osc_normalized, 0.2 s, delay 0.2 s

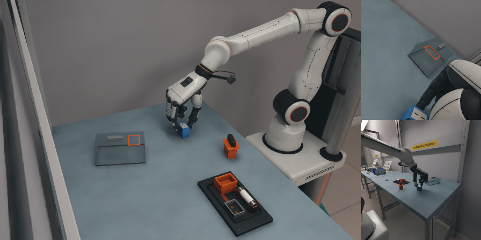R 513 -79 44, 1 0 -100, 100 -3 1, 13, tips 21 41 177, 22 90 178, 9 62 106, -14 57 94, -31 55 85. Base. Camera 1013 763 702, -42 -73 -54, -88 48 3

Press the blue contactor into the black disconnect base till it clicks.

[0.000, 0.000, 0.000, 0.000, 0.000, 0.000, 1.00, 0.006, 0.062, -0.017, 0.004, -0.043, -0.019, 0.001, -0.003, -0.023, 0.000, 0.001, -0.020, 0.004, 0.003, -0.020, 0.000, 0.000, 0.000]
